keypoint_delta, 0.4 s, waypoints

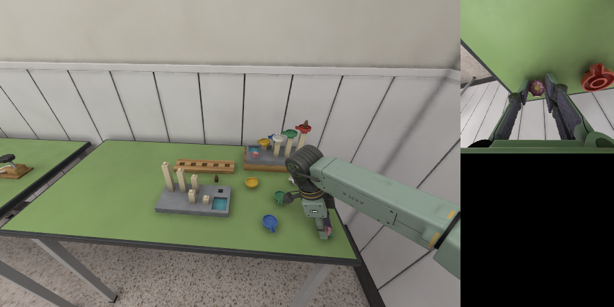R 279 504 306, 39 90 -16, 38 0 93, 29. Base. Camera 530, 0 59 81, 100 0 0

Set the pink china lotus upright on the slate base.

R489447505491505512486505499 B500500500
